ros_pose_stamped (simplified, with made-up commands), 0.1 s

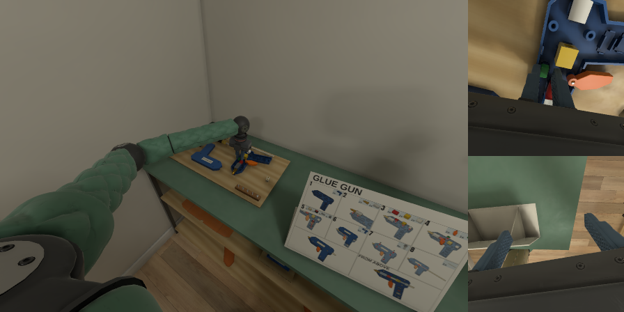R 645 -560 1167, 0 0 -100, 0 -100 0, 110. L 851 250 837, 0 0 -100, -14 -99 0, 18. Base. Head 20 40. Camera 142 26 1479, 71 26 -65, 34 -94 0
right_pose: {position: {x: 0.6446, y: -0.5603, z: 1.1675}, orientation: {x: -1.000, y: 0.000, z: 0.001, w: 0.001}}
right_gripper: {position: 0.1100}
left_pose: {position: {x: 0.8507, y: 0.2495, z: 0.8368}, orientation: {x: 0.997, y: -0.071, z: -0.002, w: 0.000}}
left_gripper: {position: 0.0182}
base: {forward: 0.0000, left: 0.0000, turn_left: 0.000}
head: {pan: 0.347, tilt: 0.699}

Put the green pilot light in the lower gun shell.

right_pose: {position: {x: 0.6449, y: -0.5603, z: 1.1674}, orientation: {x: -1.000, y: 0.000, z: 0.001, w: 0.000}}
left_pose: {position: {x: 0.8503, y: 0.2503, z: 0.8463}, orientation: {x: 0.997, y: -0.071, z: -0.003, w: 0.001}}
